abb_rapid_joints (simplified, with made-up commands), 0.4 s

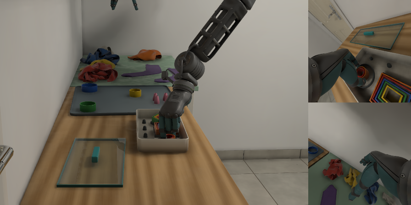R joints 47 86 -62 137 -135 61 -118, 432 -299 349, 1 1 -100, 100 0 1, 96, tips 15 -12 123, 21 106 124, 4 106 125, -13 107 122. L joints 3 72 -52 67 22 -26 102, 339 714 29, -1 0 -100, -54 -84 1, 22, tips 15 -20 124, 15 -69 125, 7 -45 62, -10 -43 56. Torso joints 546. Base. Camera 508 1805 447, -11 -96 -27, -99 11 2
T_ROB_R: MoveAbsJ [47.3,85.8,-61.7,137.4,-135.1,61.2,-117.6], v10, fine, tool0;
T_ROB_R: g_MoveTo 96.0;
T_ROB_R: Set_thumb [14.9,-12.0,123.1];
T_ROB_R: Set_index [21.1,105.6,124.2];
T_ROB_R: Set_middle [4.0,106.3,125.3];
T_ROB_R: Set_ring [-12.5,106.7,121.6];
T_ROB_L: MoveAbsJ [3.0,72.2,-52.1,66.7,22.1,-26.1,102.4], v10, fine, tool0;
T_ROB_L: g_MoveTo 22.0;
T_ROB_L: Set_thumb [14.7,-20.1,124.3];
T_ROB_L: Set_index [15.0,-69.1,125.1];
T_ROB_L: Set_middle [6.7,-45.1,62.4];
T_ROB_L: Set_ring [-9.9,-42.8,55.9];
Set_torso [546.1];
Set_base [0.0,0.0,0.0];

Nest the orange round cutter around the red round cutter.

T_ROB_L: MoveAbsJ [2.9,72.4,-52.0,67.0,22.1,-26.1,102.5], v10, fine, tool0;
T_ROB_L: g_MoveTo 33.3;
T_ROB_L: Set_thumb [14.9,-8.2,124.3];
T_ROB_L: Set_index [15.2,-82.4,125.2];
T_ROB_L: Set_middle [6.7,-44.6,64.9];
T_ROB_L: Set_ring [-9.9,-41.8,57.8];
